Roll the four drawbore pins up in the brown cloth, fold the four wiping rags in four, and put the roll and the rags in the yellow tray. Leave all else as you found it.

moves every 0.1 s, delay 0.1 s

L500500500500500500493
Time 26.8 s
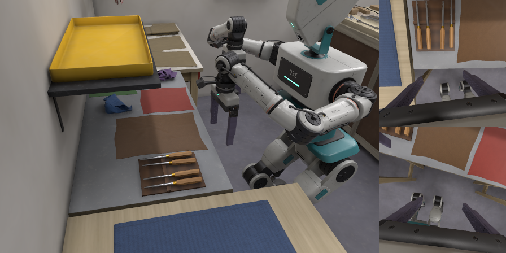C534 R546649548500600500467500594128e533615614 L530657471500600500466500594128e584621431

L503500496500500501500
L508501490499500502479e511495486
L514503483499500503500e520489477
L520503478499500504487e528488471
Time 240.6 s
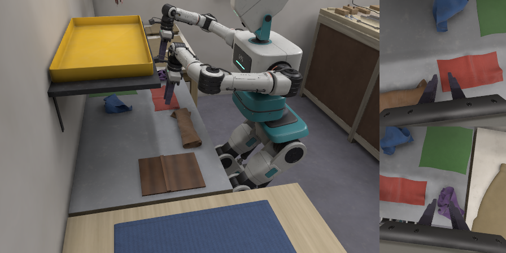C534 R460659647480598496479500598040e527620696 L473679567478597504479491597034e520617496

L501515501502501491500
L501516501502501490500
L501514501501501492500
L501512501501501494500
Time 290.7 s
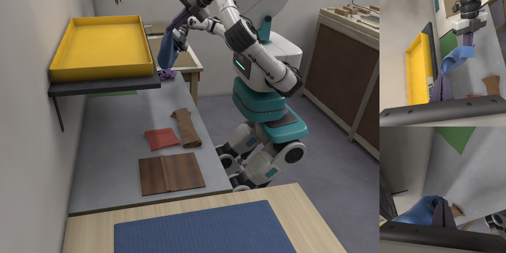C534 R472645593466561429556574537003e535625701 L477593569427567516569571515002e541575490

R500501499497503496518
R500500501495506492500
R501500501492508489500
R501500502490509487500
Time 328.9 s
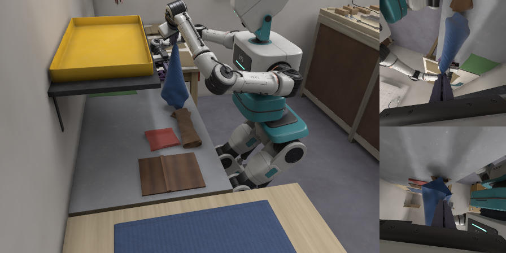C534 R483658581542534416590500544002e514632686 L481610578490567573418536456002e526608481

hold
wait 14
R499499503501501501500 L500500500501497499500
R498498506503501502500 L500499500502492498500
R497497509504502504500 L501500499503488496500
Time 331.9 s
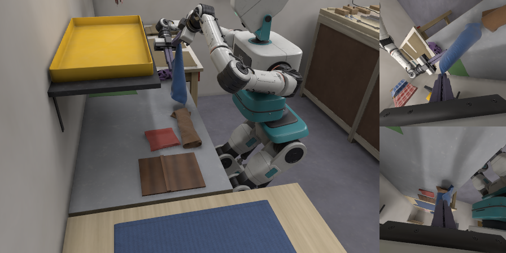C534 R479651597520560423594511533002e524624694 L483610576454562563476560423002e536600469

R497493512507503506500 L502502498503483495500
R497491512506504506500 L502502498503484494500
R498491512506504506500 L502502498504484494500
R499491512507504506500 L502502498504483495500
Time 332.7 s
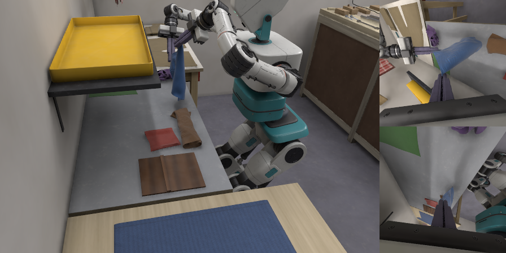C534 R477644608500576435594522526002e529620697 L485612574437565542524568431002e538589475

R500488511507504506500 L503503498504483494500
R500488510507503506500 L502503497503483495500
R500489509507503506500 L501503497503484495500
R500489509507504506500 L501503498504484495500
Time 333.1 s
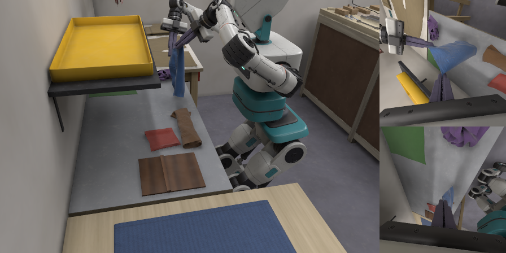C534 R477639612490582443593528523002e531618698 L486613573433569529546568443002e539583481

R500489508507504506500 L502504498504484495500
R500488508506504506500 L502503498503484495500e502488516
R500488507506503506500 L501503498503483494500
R500488507507503506500 L501504498503483494500
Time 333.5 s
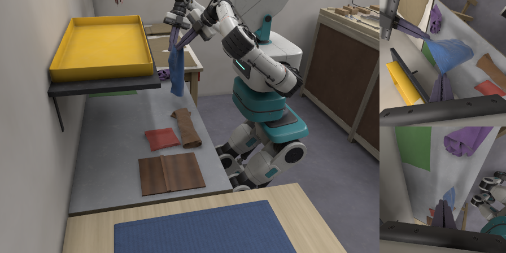C534 R477634616480585451592533521002e531616698 L487614572433572518561567458002e539578487

R499488507507504505500 L501504498504484495500
R500487506506504506500 L501503498504484495500
R501487506506504506500 L502504498503484495500
R500487507507504506500 L502505498503484495500
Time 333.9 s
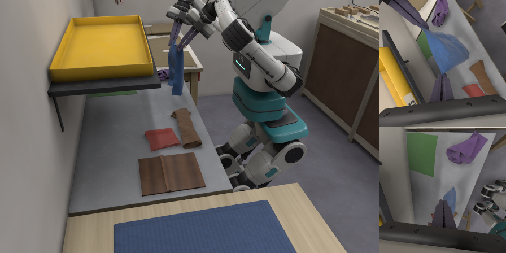C534 R477628619469587462589541519002e529613697 L487616571437577504576563482002e539575495

R500487506507503506500 L501504498504484495500
R501487505506503506500 L501504499504484495500
R501487505506504505500e498488496 L502504499503484495500e501496515
R500490503505503504500 L502503499502487496500e502496512
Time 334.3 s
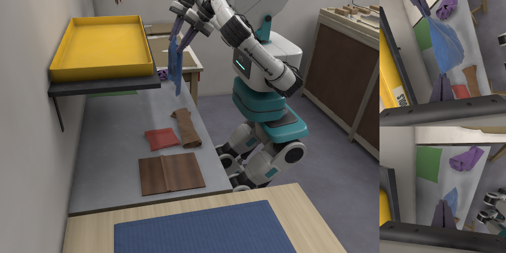C534 R477623622460587472587546519002e528610695 L488618571443582495582558502002e538574502

R500492502504502503500 L501502499502491498500
hold
hold
hold
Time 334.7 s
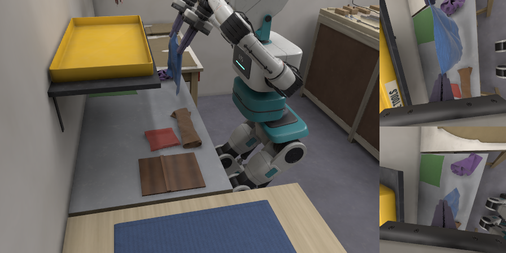C534 R477619623454586480585550519002e527606693 L488619570448585488583553518002e538573505

hold
hold
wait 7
R502506501 L502505501500500499500
R504514501 L504511502
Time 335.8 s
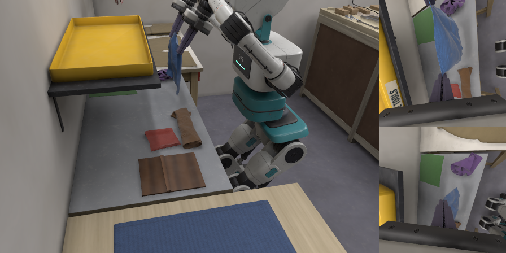C534 R477619623454586480585549519002e527606693 L488619570448585489583553518002e539573505

R505520502 L504516502
R505523502 L504518502501500499500
R503523502 L503518501
R501521501 L502516501
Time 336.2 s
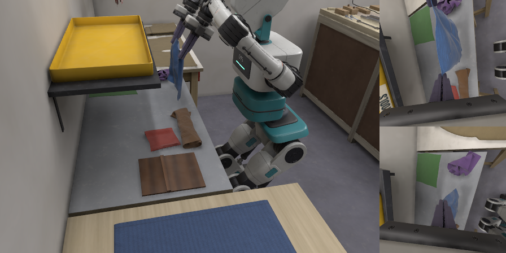C534 R479628624454586480585550519002e530611696 L490626571449585489583552518002e537575505

R500518501 L500515501500500499500
R498515500 L498513500
R492512498500500501500 L492511498
R485510497 L485510496
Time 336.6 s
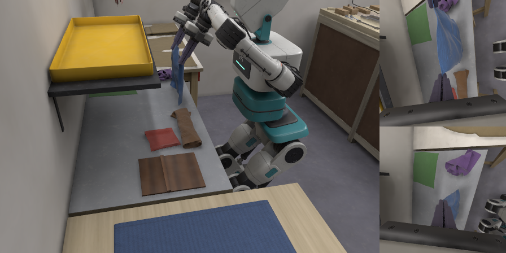C534 R479635624454586479585550519002e533615699 L490632571450586489584552518002e535578504

R481510496499500501500 L481510496e496505499
R479509495 L479510496
R480510496 L480511496
R481512496 L481513495
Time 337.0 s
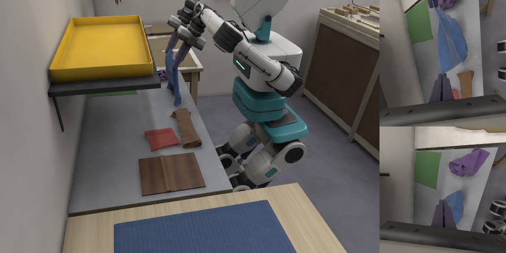C534 R471639622453586479584551518002e531615698 L482636570450586489584551518002e533580504

R482514496 L482514496
R482515496 L482515496
R482516496 L482516497
R482516496500500501500 L482516497
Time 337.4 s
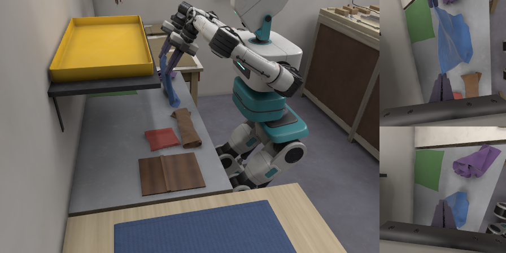C534 R463645621453586479584551518002e528616696 L474642568450586489584551518002e530585503

R483516497 L483516496
R484515497e496498497 L484516496
R485515497e495499496 L485516496
R485514497 L485516497500500501500
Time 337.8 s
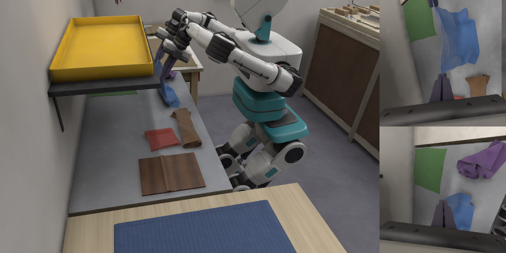C534 R454653619452585479584551518002e525617694 L466651566450586489584551518002e527590503

R485515497500500501500 L485516497
R485516497 L485516498e496507502
R486516497499500501500 L486516497500500501500
R487515497499500501500 L487516497
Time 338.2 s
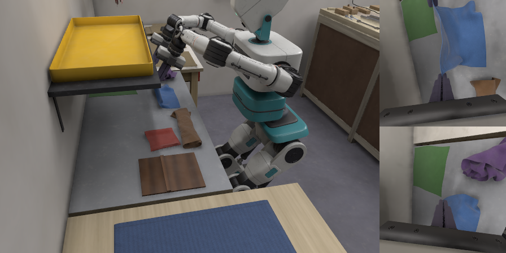C534 R448660617452585479584552518002e522618693 L459658565449585489584552518002e525594504

R490512498 L490513498
R493508498500500501500 L493508499
R497504499 L497503499
R499501500
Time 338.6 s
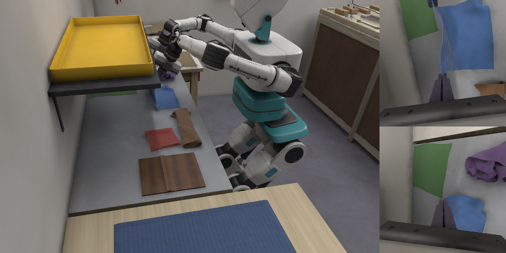C534 R444665616451584479583553518002e520619691 L455663564449585489583552518002e523597504

hold
L500500500
hold
R500499500 L499500500500500501500
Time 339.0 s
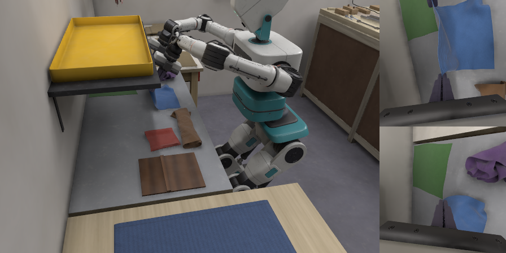C534 R444665616451584479583553518002e520619691 L455663564449585489583553518002e523598504

R498496500500500503500 L498497500500500503500
R495492499499500506500 L496493499499500505500
R493488498498500508500 L493490498498499508500
R490486498497500510500 L490488498498499510500
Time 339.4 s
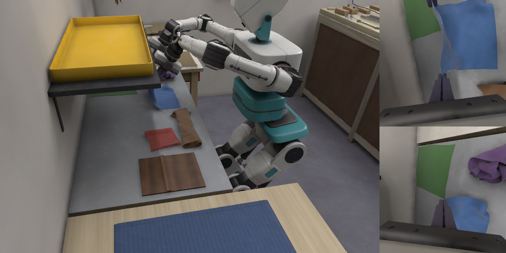C534 R442663616446581478580558517002e521619692 L454661563444582488580557517002e523597504

R489486497497500511500 L489489498498500511500
R489488498498500511500 L488490497497500512500
R488490498498500511500 L487491497497500511500
R487492497498500510500 L487491498498500510500e503494503
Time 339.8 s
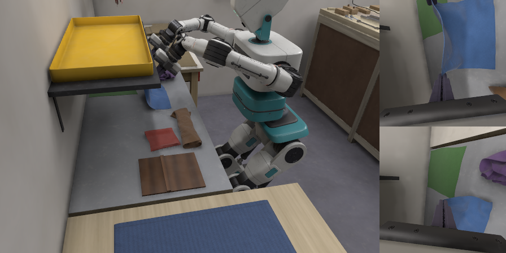C534 R438657615434571475569571515002e523620694 L449656562431571485569571515002e524594505

R486493497498500510500 L487493497498500510500
R486494497498500509500 L487494497498500509500
R487497497498500507500 L486497497498500507500
R487500497499500505500 L486500497499500505500
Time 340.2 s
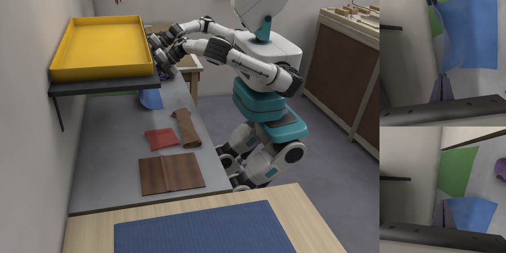C534 R431654614425560473559580513002e524622694 L443653561422560483559580513002e525593506

R487506497 L487505497
R487511497 L487510497
R487516497 L487516497
R487520498 L488519498
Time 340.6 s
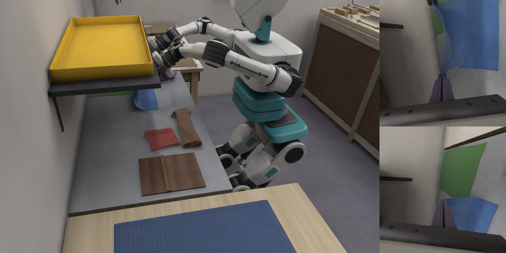C534 R426657612423557473556582512002e521623692 L437656560420558482556582513002e524596507

R490518498e495501496 L490517498
R494514499 L493512499
R497506499 L497506499
hold
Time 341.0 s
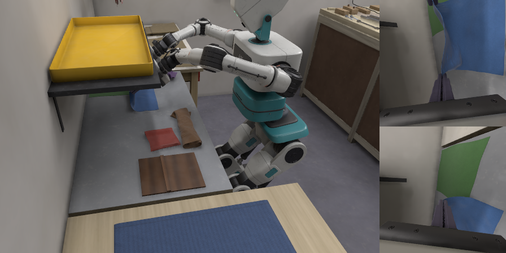C534 R422664612423557473556582513002e519624691 L433663559420558482556582513002e522601508

hold
hold
hold
R504501502500500499500 L504501502500500499500
R508502504500500498500 L508503503501500498500
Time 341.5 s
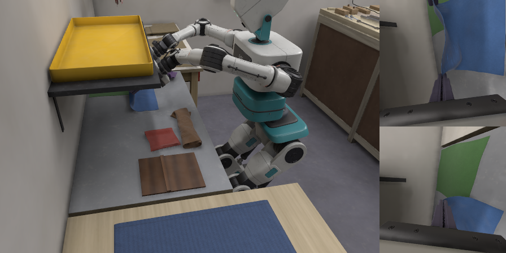C534 R422665612423557473556582513002e519624690 L433663559420558482556582513002e521601508

R511503505501500496500 L512505505501500497500
R514505506501500495500 L514508505501500495500e501497501
R515507506501500495500 L515510506501500494500
R515508506501500495500 L515509506501500495500
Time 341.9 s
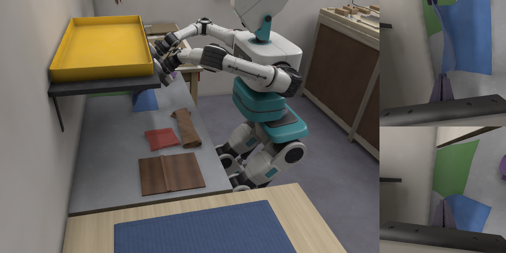C534 R426666614426562473561579513002e521624692 L438665561423562483560579514002e522601508

R515509506501500495500 L515511505501501495500
R514509506501500495500 L515512505502501496500
R514511505501500495500 L515513505502501496500
R514513505501500496500 L515513504502501496500
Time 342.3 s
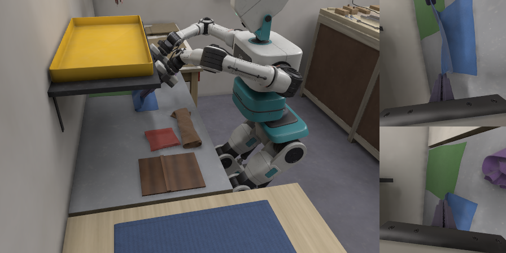C534 R433670616430567474566574514002e524624694 L444670563428567485566574515002e522601507

R514514505501500496500 L514514504502501495500
R513514504501500496500 L512514504501501496500
R511514504501500496500 L511515503501501496500
R510514503501500496500 L510515503502501497500e499503499
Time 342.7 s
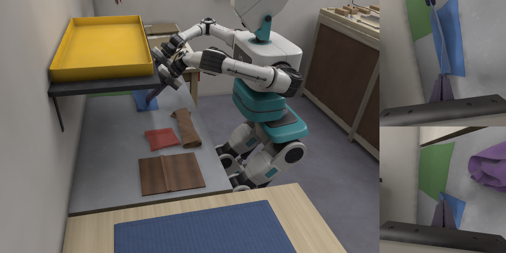C534 R440676619435572475571569515002e527625696 L451676565432572489571569515002e521603506

R510514502 L509514502502501498500
R509513502500500498500 L509513502502501498500
R508513502500500498500 L508513502502501497500
R507513501501500497500 L507513502
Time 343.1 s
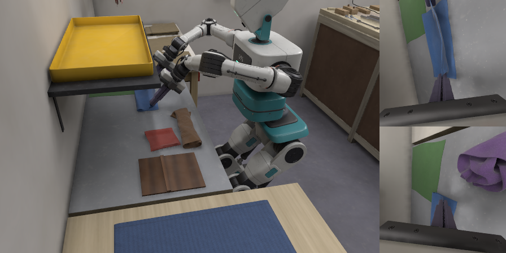C534 R444682620438575476573566516002e528626697 L455683566435575492573566516002e521605505

R505511501 L505511502501500499500
R503508501 L503508501501500499500
R502504501
hold
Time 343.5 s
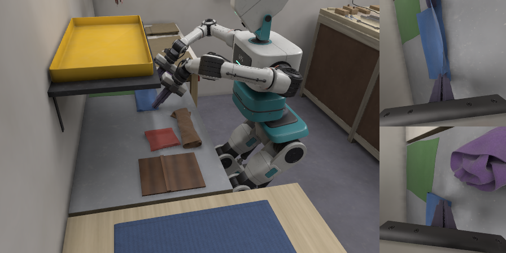C534 R446686620440576477575564516002e529627697 L457687567436576493575564517002e520608504

hold
L497500500
L494499499
R499499500 L493498498
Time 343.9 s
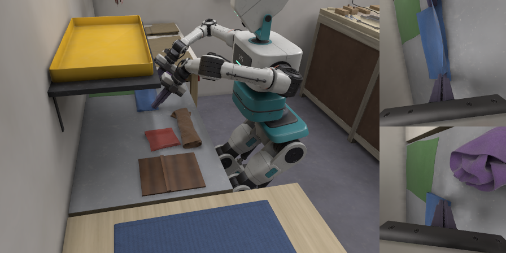C534 R446687620440576477575564516002e529627698 L456687567436577493575564517002e520608504

R499499499500500500506 L493497498500501500510
R499499499 L494498499500501500507
R498499500500500500511 L496499500500500500511
R498498500 L498500500
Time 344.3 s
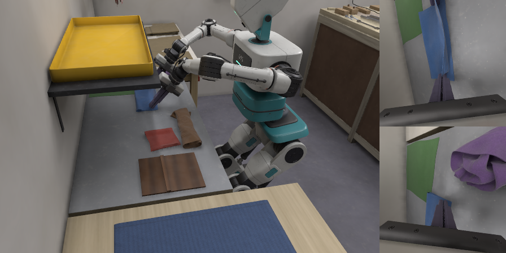C534 R445686620440576477575564516002e529627697 L453686566436577493575564516002e520608504

R498498499500500500515 L499500500500500500510
R499498500500500499500
R501498501 L501499500500500499511
R508498502500500498500 L508499501500500498500
